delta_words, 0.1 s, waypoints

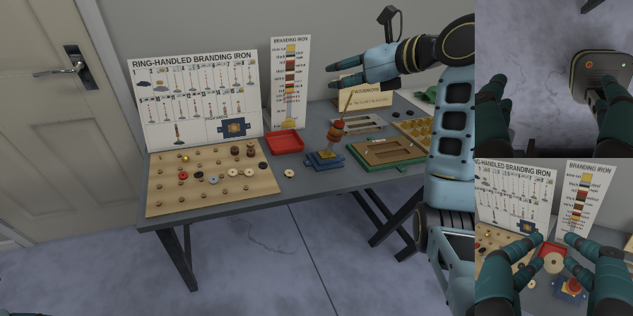R 237 217 493, -46 54 71, 84 -1 54, 25, tips 19 -20 131, 19 20 131, -19 20 131, -19 -21 131. L -402 514 37, 0 100 0, 98 0 21, 112, tips 19 66 131, 19 -66 131, -19 -66 131, -19 66 131. Base. Head -12 45. Camera 1302, 0 71 71, 100 0 0

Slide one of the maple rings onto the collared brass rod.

R right 45 down 3 away 14 tipaway 0 close 1t500500500i500500500m500496499r500508498 L right 0 B500500500 E502500
